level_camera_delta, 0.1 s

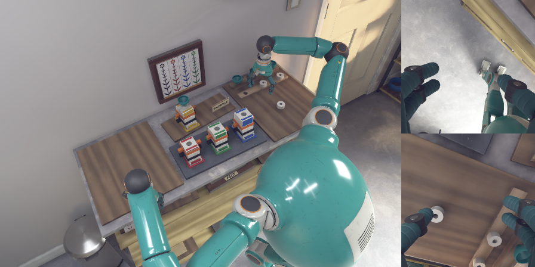R 203 961 1056, 0 100 1, -79 -1 61, 84, tips 0 -52 145, 12 50 147, -12 50 147. L -231 936 422, 0 100 0, 40 0 92, 70, tips 0 45 145, 12 -43 147, -12 -43 147. Base. Camera 1117, -6 77 64, 100 8 0

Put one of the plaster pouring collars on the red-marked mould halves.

R528511544500483499501i500500500m500500500 L500500500500500500501t500501500i500500500m500500500 B500500500
